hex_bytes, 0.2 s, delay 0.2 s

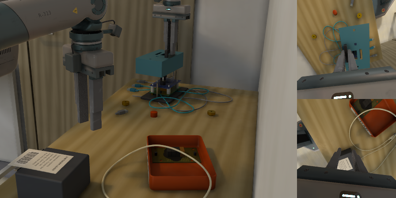R -128 324 749, -1 100 0, 67 1 -74, 42. L 84 281 1308, 0 100 -1, -87 1 49, 10. Base. Camera 466, 1 34 94, 100 -2 0

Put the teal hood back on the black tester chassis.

800800800800800800ACE7FD81480C800800800FFF800800800
